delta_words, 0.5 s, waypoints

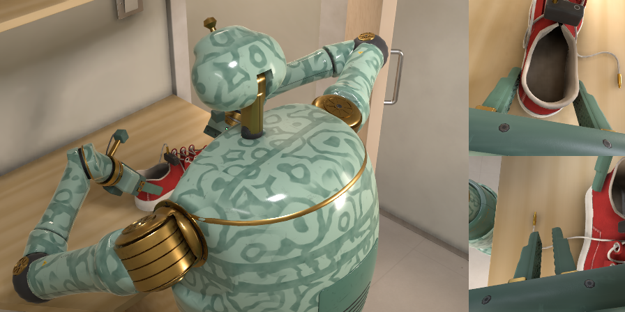R -62 940 1285, -44 81 -38, -84 -21 50, 15. L -221 982 1296, 52 67 53, 71 0 -71, 63. Base. Camera 1041, -1 57 82, 100 1 0

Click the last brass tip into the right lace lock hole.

R right 20 down 47 near 7 tipnear 22 cw 14 tipleft 2 L right 0 tipaway 0 close 10 B500500500
